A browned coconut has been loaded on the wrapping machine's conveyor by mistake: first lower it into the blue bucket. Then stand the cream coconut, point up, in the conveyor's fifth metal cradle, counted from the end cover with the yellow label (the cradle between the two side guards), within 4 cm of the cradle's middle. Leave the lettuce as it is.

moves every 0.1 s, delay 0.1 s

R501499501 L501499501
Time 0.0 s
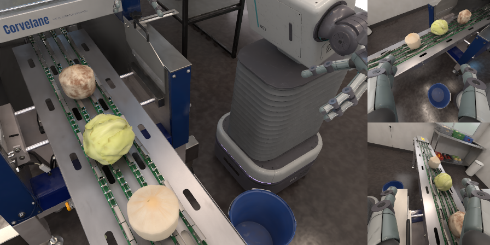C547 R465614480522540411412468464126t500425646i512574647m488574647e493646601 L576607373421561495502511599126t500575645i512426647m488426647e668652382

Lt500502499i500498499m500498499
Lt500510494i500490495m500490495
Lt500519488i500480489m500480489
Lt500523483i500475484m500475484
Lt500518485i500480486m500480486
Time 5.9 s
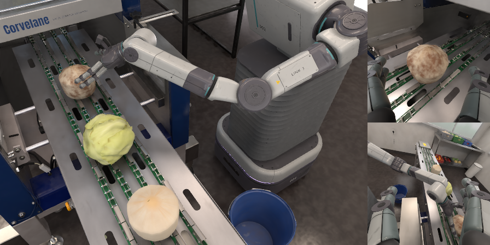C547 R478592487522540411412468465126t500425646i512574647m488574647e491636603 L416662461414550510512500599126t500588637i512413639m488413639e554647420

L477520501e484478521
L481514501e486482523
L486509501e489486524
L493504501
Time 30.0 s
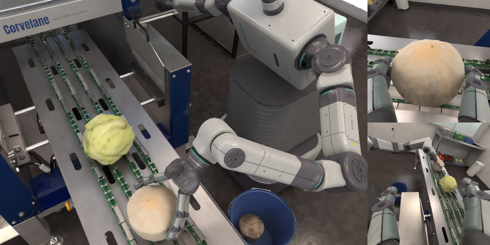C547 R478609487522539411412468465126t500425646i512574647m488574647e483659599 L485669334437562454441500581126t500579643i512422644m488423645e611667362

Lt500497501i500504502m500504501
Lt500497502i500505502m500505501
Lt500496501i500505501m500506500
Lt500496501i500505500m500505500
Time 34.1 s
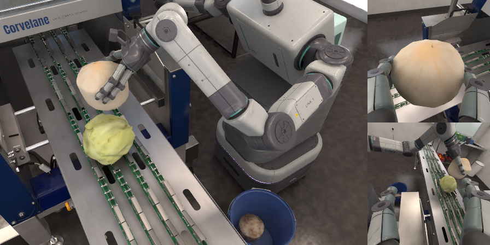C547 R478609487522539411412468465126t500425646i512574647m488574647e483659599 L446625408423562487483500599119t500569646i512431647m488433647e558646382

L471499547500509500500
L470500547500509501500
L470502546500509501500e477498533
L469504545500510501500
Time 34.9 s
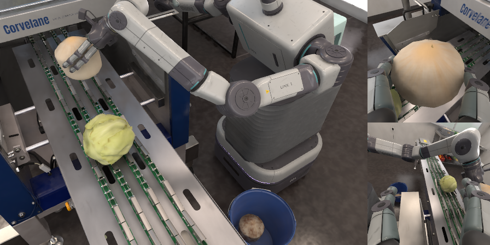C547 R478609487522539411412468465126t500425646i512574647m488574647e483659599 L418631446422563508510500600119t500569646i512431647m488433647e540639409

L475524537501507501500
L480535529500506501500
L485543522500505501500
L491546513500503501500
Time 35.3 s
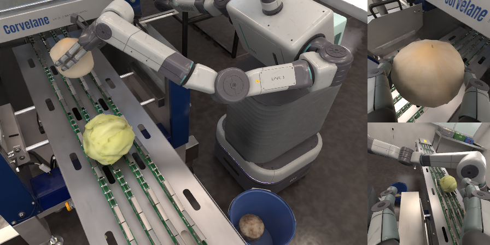C547 R478609487522539411412468465126t500425646i512574647m488574647e483659599 L408646459423562515519500598119t500569646i512431647m488433647e536642420

L496546507501502500500
L501539502
L503532501
L503522500500500501500
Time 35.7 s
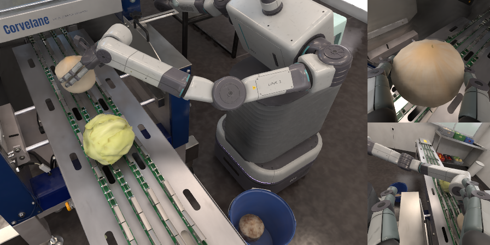C547 R478609487522539411412468465126t500425646i512574647m488574647e483659599 L406665462424562516520499598119t500569646i512431647m488433647e537652420

L503515500
L503505499
hold
hold
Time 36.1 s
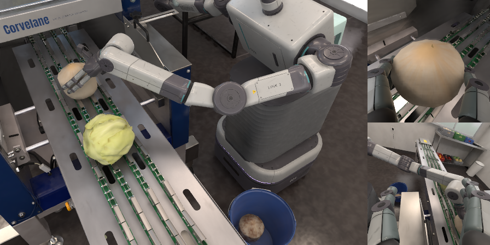C547 R478609487522539411412468465126t500425646i512574647m488574647e483659599 L406669462423562516520500598119t500569646i512431647m488433647e538654420

hold
L503496499500500500500
hold
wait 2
L502498500t500471504i500525504m500528503
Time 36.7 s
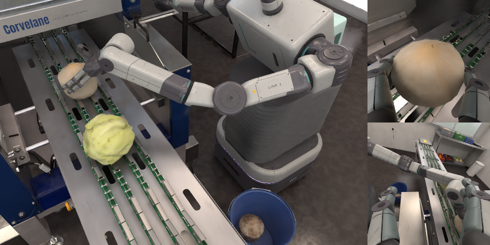C547 R478609487522539411412468465126t500425646i512574647m488574647e483659599 L406669462423562516521500598119t500569646i512431647m488434647e538654420

Lt500488503i500510503m500511503
Lt500501500i500499500m500499500
Li500499500m500499500
L502498499t500501500i500499500m500499500
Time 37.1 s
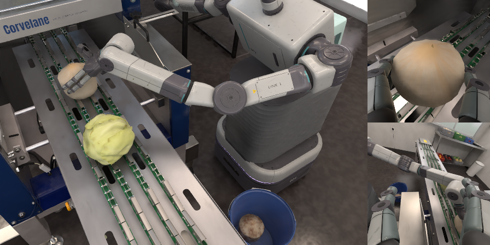C547 R478609487522539411412468465126t500425646i512574647m488574647e483659599 L406669462423562516521501598124t500572645i512429646m488432647e538654420

Lt500501501i500498501m500498501
Lt500503500i500496499m500495500
Lt500509496i500491496m500489496
Lt500512494i500491495m500489495
Lt500511493
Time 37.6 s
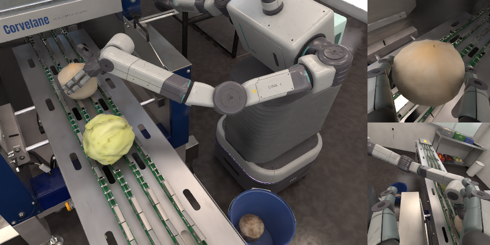C547 R478609487522539411412468465126t500425646i512574647m488574647e483659599 L406669462423562516520500598126t500578643i512423645m488425645e538654420

Lt500504498
Lt500499500
hold
hold
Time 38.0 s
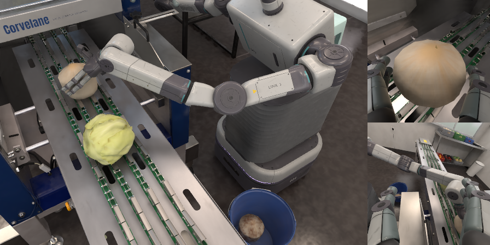C547 R478609487522539411412468465126t500425646i512574647m488574647e483659599 L406669462423562516520500598126t500584640i512418642m488418642e538654420

L503497500
L509492498
L516486496
L524476494500500500500
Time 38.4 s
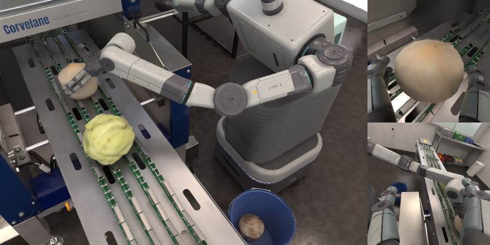C547 R478609487522539411412468465126t500425646i512574647m488574647e483659599 L409667461423562516520500598126t500583640i512418642m488418642e539655417

L529468494500499499500
L530460494
L529456494
L527455494
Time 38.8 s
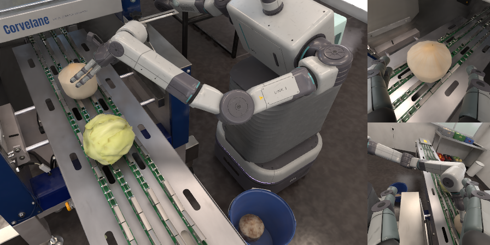C547 R478609487522539411412468465126t500425646i512574647m488574647e483659599 L421653458423562515519500598126t500583640i512418642m488418642e542652408

L526456495e502488491
L523459495
L521463495
L518468496
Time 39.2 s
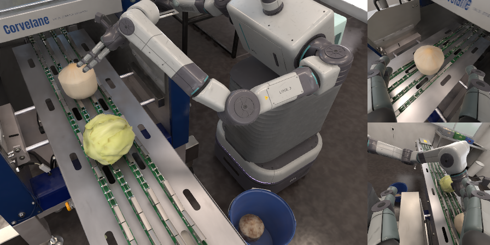C547 R478609487522539411412468465126t500425646i512574647m488574647e483659599 L430636456423562515519500598126t500583640i512418642m488418642e543647403

L516473498
L511482498
hold
hold
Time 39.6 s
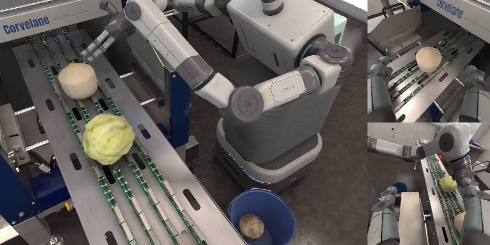C547 R478609487522539411412468465126t500425646i512574647m488574647e483659599 L434629456424563515520500598126t500583640i512418642m488418642e544643401

hold
hold
hold
hold
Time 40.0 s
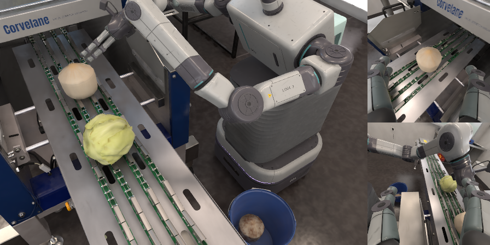C547 R478609487522539411412468465126t500425646i512574647m488574647e483659599 L434629456424563515520500598126t500583640i512418642m488418642e544643402

hold
hold
hold
hold
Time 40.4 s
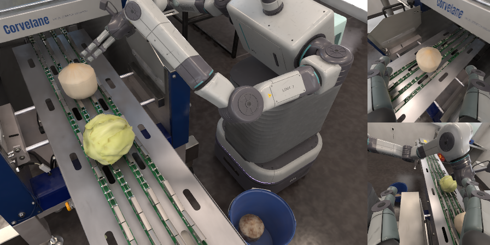C547 R478609487522539411412468465126t500425646i512574647m488574647e483659599 L434629456424563515520500598126t500583640i512418642m488418642e544643402

done
